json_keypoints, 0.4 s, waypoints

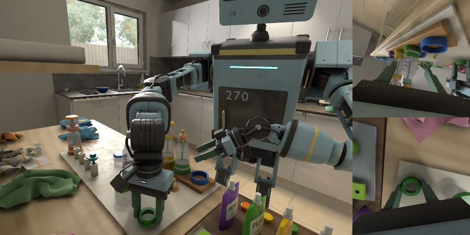R 610 -119 32, 1 0 -100, 21 -98 0, 49. L 351 -100 101, 29 -81 -51, 94 33 1, 72. Base. Camera 907 128 380, -83 -49 -25, -51 86 3
{"right": {"points": [608.3, -118.8, 151.8, 602.4, -85.1, 31.7, 616.6, -152.3, 31.8]}, "left": {"points": [316.9, -3.2, 162.0, 394.9, -85.4, 101.3, 308.0, -115.6, 100.3]}, "base": [0.0, 0.0, 0.000]}

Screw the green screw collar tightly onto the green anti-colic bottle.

{"right": {"points": [507.9, -135.5, 252.8, 492.7, -107.3, 132.8, 525.6, -162.5, 132.9]}, "left": {"points": [323.9, -26.1, 154.3, 401.7, -108.8, 94.1, 314.8, -139.0, 93.5]}, "base": [0.1, 0.0, 0.000]}
